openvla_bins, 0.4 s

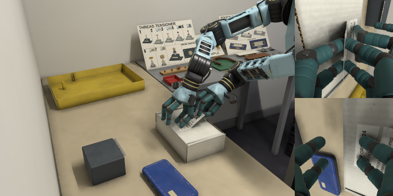R 97 84 948, -37 89 25, 83 21 51, 45, tips 18 -33 131, 19 28 130, -19 28 131, -19 -32 131. L 192 54 980, -72 69 -2, -56 -60 -57, 0, tips 19 7 129, 19 -3 130, -19 -4 130, -19 6 130. Base. Camera 607, -3 -89 -45

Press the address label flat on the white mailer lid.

128 128 128 128 128 128 130 128 128 128 128 132 128 128 132 128 128 128 128 128 128 128 128 128 128 0 128 135 133 128 117 138 128 117 137 128 139 139 128 128 128
